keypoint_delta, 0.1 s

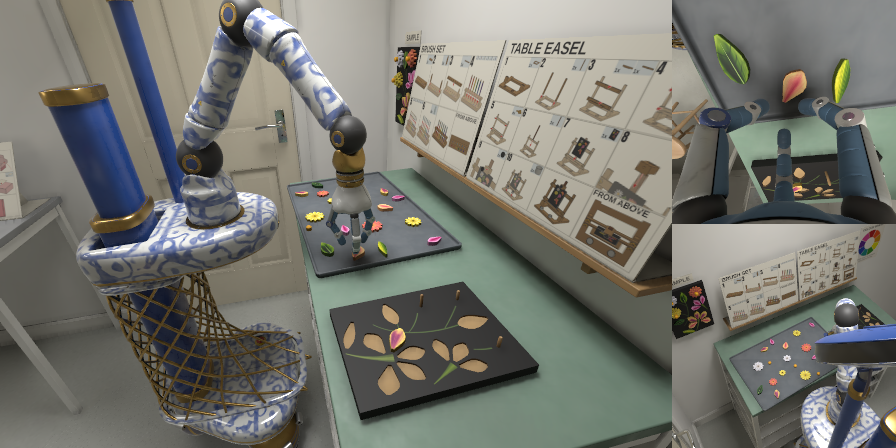R 18 408 641, 1 100 -1, 91 -1 -40, 39, tips 0 -28 147, 24 14 147, -24 14 147. Base. Camera 470, -3 49 87, 100 6 0

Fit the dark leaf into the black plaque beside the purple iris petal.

R486500559498499504497501503i500500500m500500500
